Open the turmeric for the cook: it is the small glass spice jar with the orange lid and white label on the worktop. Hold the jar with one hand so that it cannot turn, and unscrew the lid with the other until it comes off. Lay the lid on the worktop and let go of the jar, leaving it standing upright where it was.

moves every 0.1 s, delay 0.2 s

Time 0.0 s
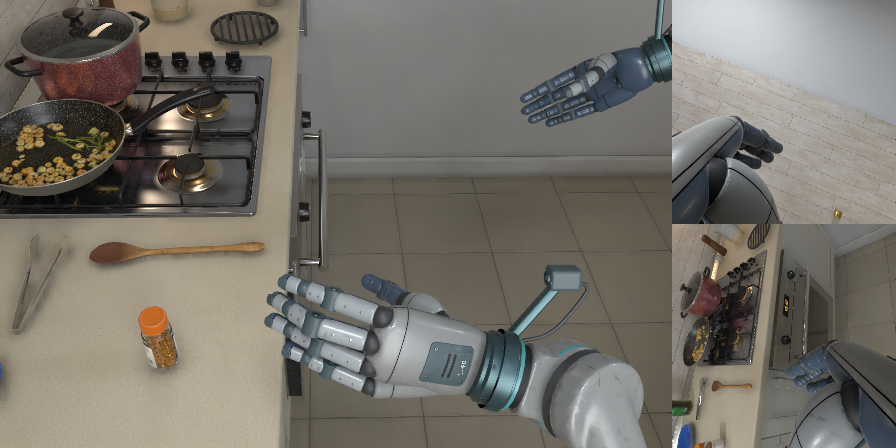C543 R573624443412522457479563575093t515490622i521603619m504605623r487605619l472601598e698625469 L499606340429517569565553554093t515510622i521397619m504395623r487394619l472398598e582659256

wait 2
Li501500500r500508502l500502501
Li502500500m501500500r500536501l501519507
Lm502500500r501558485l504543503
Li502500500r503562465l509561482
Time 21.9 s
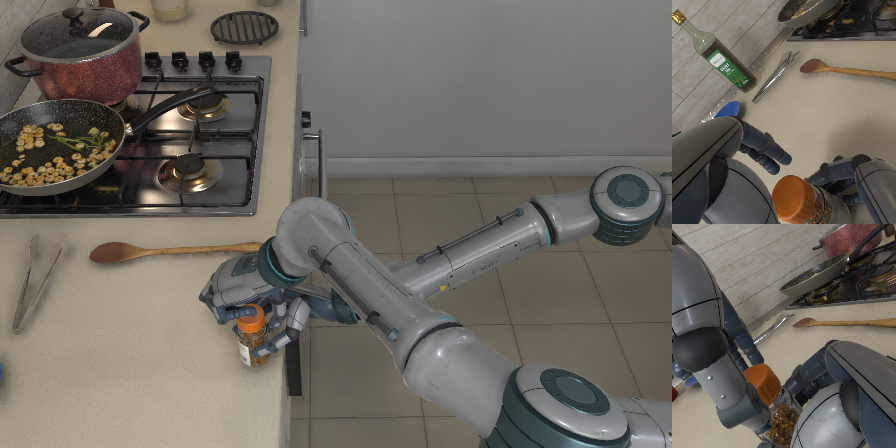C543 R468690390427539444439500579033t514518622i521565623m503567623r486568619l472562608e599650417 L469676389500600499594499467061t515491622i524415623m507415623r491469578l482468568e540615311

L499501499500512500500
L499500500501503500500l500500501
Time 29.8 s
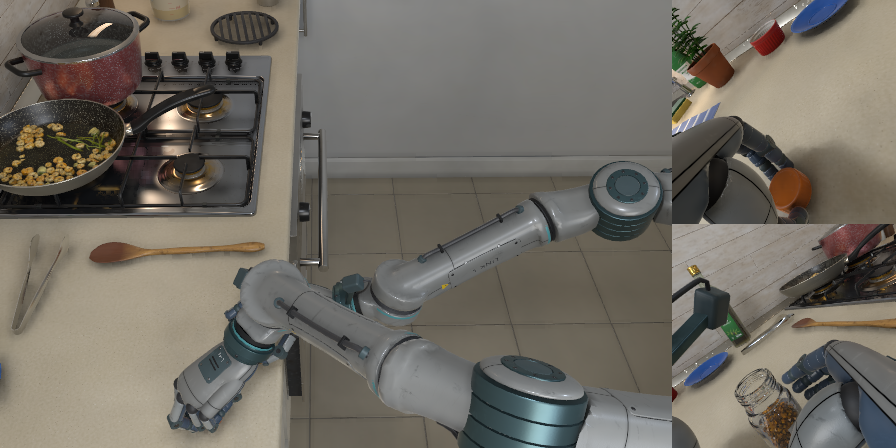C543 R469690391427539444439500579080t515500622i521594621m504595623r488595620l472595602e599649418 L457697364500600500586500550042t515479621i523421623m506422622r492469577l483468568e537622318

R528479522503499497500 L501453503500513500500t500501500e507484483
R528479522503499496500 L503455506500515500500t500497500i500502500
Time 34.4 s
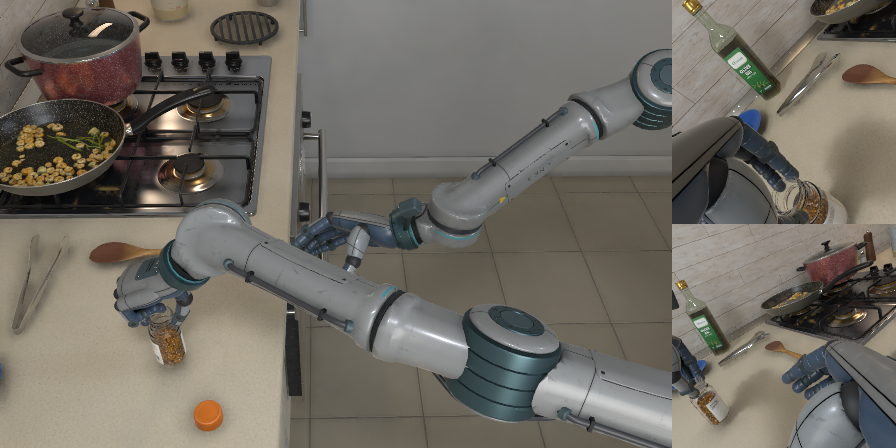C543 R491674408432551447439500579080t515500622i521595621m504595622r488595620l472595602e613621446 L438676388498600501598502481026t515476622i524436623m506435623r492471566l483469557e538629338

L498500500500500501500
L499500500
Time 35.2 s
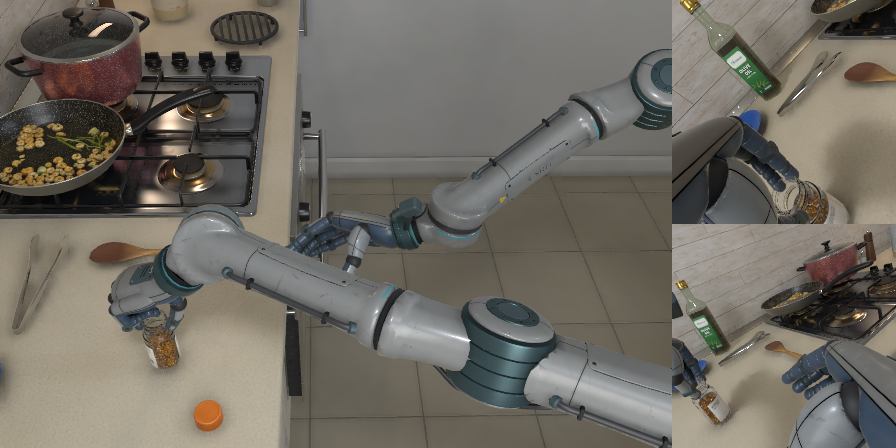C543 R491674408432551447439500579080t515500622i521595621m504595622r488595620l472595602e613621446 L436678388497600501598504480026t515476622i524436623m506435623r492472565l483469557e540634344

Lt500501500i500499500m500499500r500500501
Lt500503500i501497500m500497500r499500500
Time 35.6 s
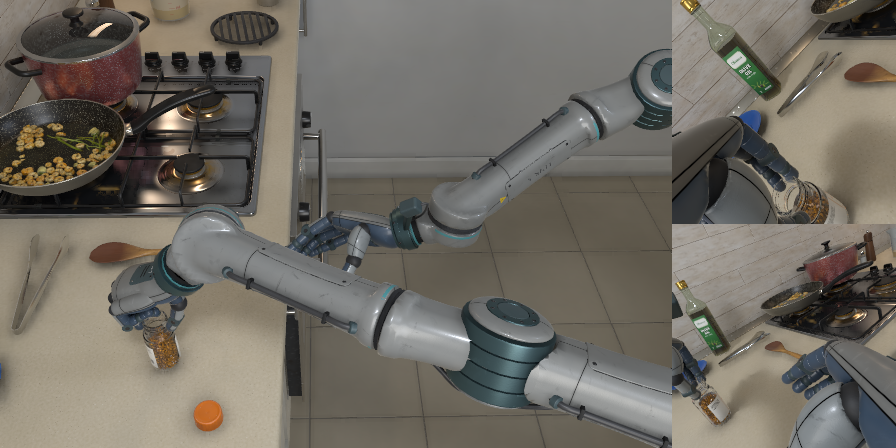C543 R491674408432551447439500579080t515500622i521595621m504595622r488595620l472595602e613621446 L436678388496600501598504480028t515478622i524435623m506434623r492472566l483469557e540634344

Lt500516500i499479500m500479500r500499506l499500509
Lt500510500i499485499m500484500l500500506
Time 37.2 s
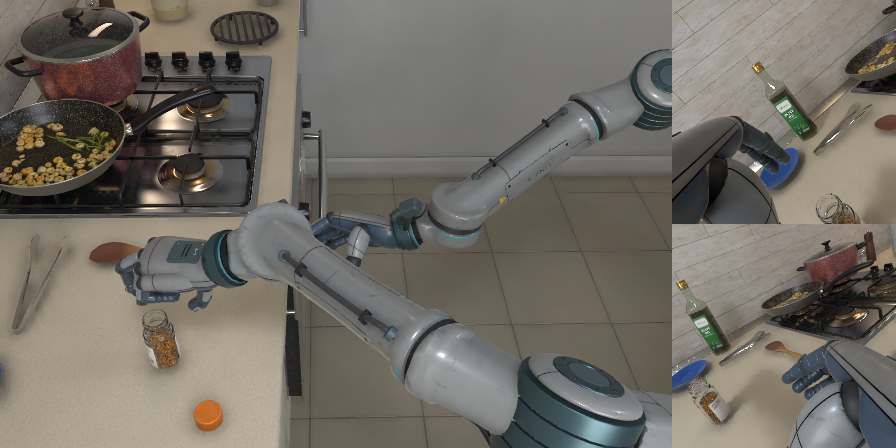C543 R491674408432551447439500579080t515500622i521595621m504595622r488595620l472595602e613622446 L446658383465593513592537483065t515493622i524413623m506412623r491469578l482468570e542611310

L514488495503501508500
L508493498502500505500
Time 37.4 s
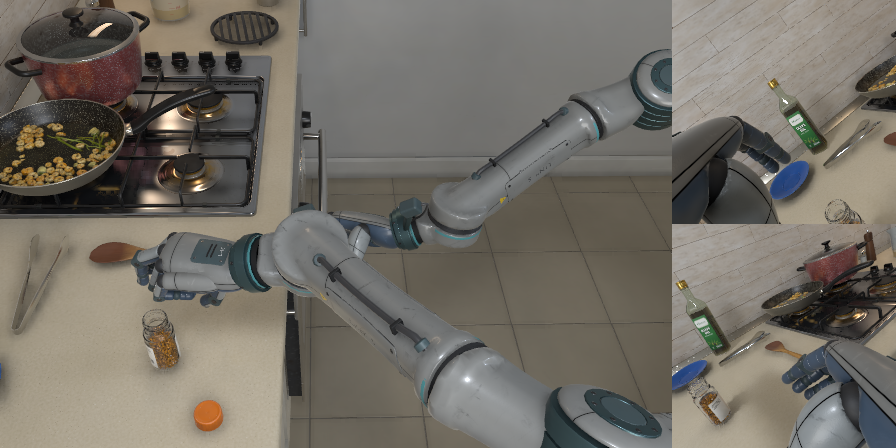C543 R491674408432551447439500579080t515500622i521595621m504595622r488595620l472595602e613622446 L451653381456588517587546485065t515493622i524413623m506412623r491469578l481468570e544609302

hold
L500500500500500500500
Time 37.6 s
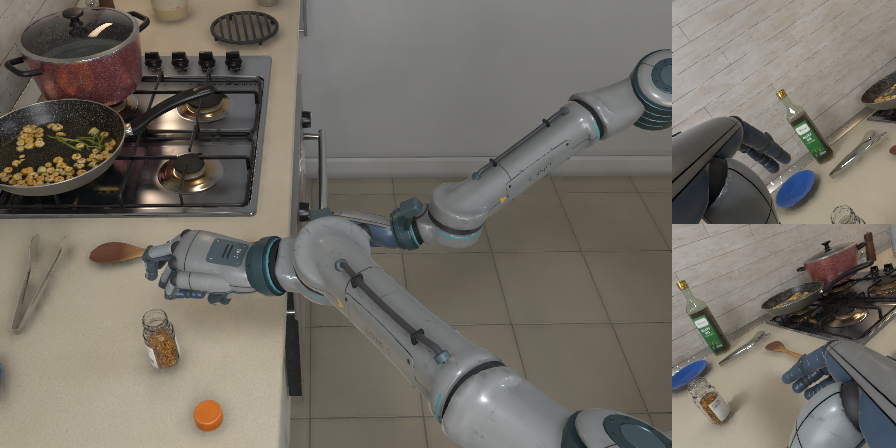C543 R491674408432551447439500579080t515500622i521595621m504595622r488595620l472595602e613622446 L453650380451585519584552486065t515493622i524413623m506412623r491468579l482468570e546609297

hold
L500500500
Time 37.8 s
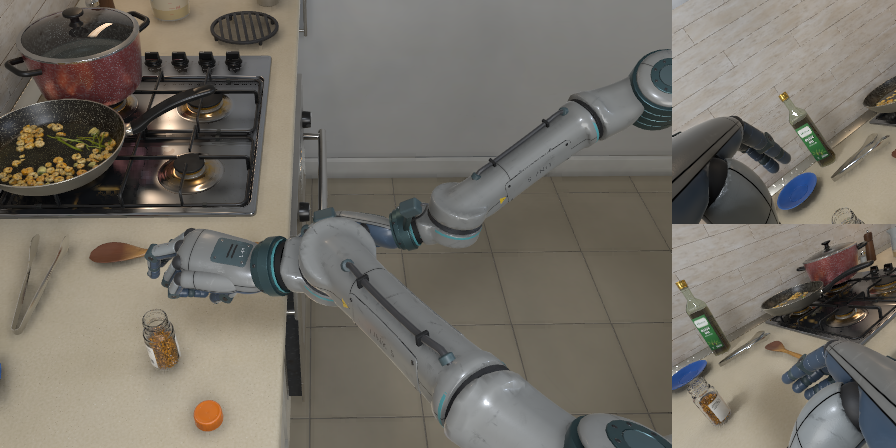C543 R491674408432551447439500579080t515500622i521595621m504595622r488595620l472595602e613622446 L454650380450585520584552487065t515493622i524413623m506412623r491468579l482468570e546609296

hold
hold
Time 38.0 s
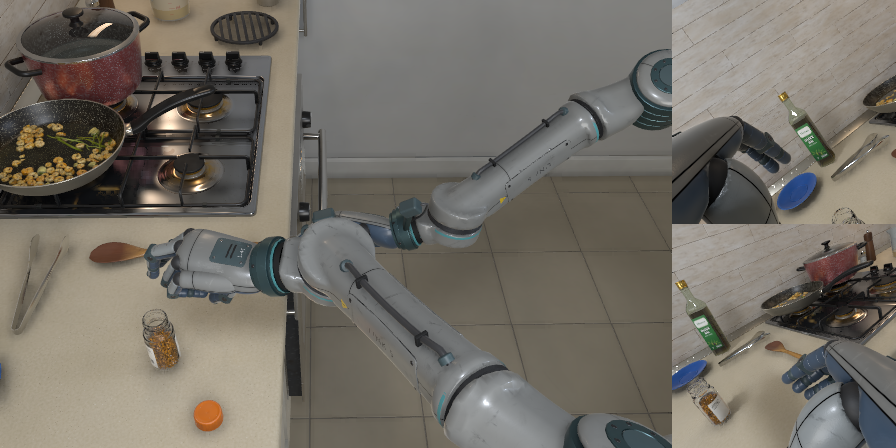C543 R491674408432551447439500579080t515500622i521595621m504595622r488595620l472595602e613621446 L454650380451585520584552486065t515493622i524413623m506412623r491468579l482468570e546610296

hold
hold
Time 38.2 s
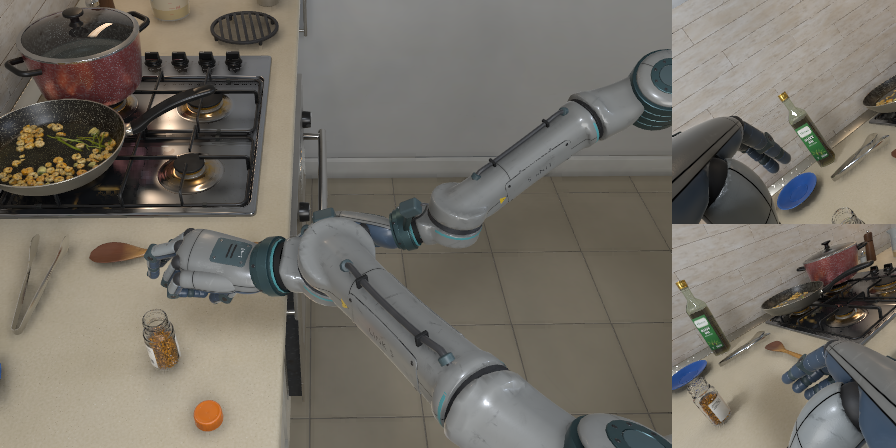C543 R491674408432551447439500579080t515500622i521595621m504595622r488595620l472595602e613621446 L454650380451585520584552486065t515493622i524413623m506412623r491468579l482468570e546609296

hold
hold
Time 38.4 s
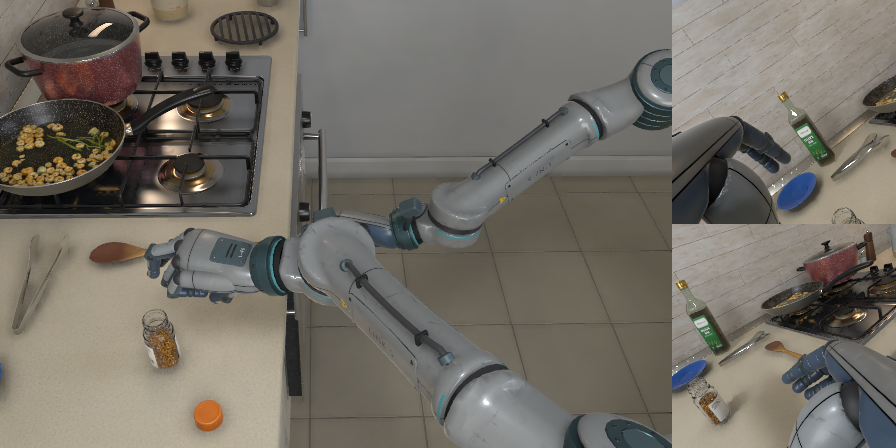C543 R491674408432551447439500579080t515500622i521595621m504595622r488595620l472595602e613621446 L454650380451585520584552486065t515493622i524413623m506412623r491468579l482468570e546609296

hold
hold
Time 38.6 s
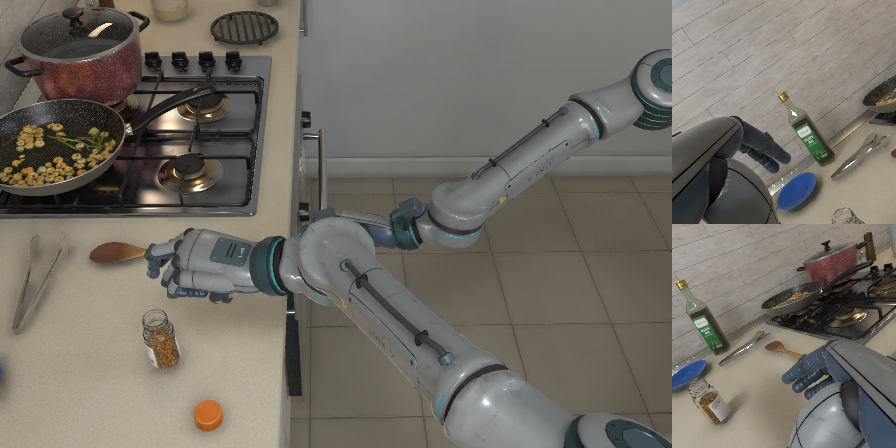C543 R491674408432551447439500579080t515500622i521595621m504595622r488595620l472595602e613621446 L454650380451585520584552486065t515493622i524413623m506412623r491468579l482468570e546609296

done
